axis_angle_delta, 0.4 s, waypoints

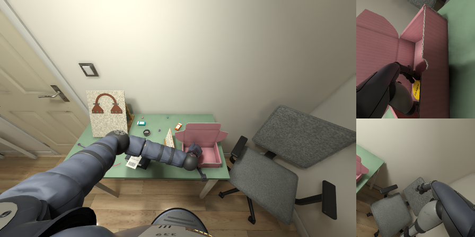R 330 -493 526, 0 0 -100, 100 0 0, 96, tips 15 -12 123, 23 106 124, 6 106 125, -10 40 67, -22 39 60. L 479 -23 22, 30 34 -89, -75 66 0, 50, tips 15 -14 124, 23 -80 125, 7 -79 126, -10 -42 57, -22 -41 52. Base. Head 8 47. Camera 129 11 714, 68 9 -73, 14 -99 0

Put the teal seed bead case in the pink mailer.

right thumb: 0.0 0.0 0.0; index: 0.0 0.0 0.0; middle: 0.0 0.0 0.0; ring: 0.0 0.0 0.0; little: 0.0 0.0 0.0
left position: 0.0 0.1 1.5; gripper: 5.2; thumb: 0.0 0.0 0.0; index: 0.0 -0.1 0.0; middle: 0.0 -0.1 0.0; ring: 0.0 0.2 0.7; little: 0.1 0.1 0.6
head: -0.2 0.0
